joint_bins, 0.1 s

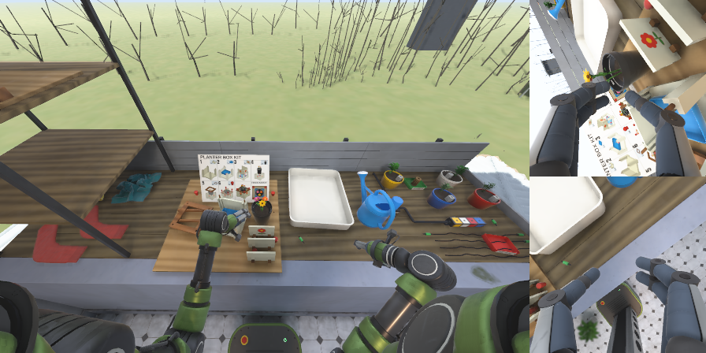R joints 48 -13 138 50 -106 91, 371 -390 255, 37 -18 -91, -55 -83 -6, 50, tips 0 -34 145, 12 33 146, -12 33 146. L joints -8 -3 116 0 -93 -44, 550 93 205, 63 -54 -56, -22 57 -79, 21, tips 0 19 145, 12 -19 147, -12 -19 147. Torso joints 840. Base. Head 0 46. Camera 113 0 928, 70 0 -72, 0 -100 0

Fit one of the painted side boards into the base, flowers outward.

128 128 128 128 128 128 101 128 128 128 128 128 128 128 128 128 122 129 129 118 131 104 44 128 128 128 128 128 128 128 128 128 128 128 128 128 128 128
